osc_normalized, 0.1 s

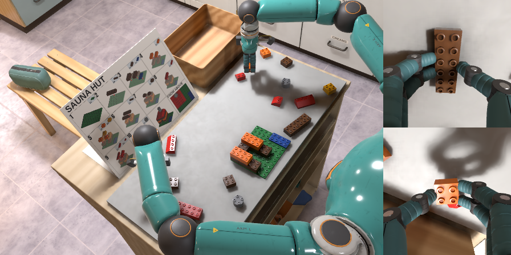R 628 -264 930, 0 -1 -100, -54 84 -1, 26, tips 0 -22 144, 12 21 146, -12 21 146. L 591 271 897, 0 1 -100, 58 -81 -1, 26, tips 0 21 145, 12 -22 146, -12 -21 146. Base. Camera 46 583 1951, 45 -40 -80, -77 -63 -13

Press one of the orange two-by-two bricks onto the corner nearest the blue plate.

[-0.116, 0.130, 0.023, -0.001, 0.003, -0.066, 0.83, 0.000, 0.000, 0.000, 0.000, 0.000, 0.000, 0.000, 0.000, 0.000, 0.000, 0.000, 0.000, 0.000, 0.000, 0.000, 0.83, 0.000, 0.000, 0.000, 0.000, 0.000, 0.000, 0.000, 0.000, 0.000, 0.000, 0.000, 0.000]
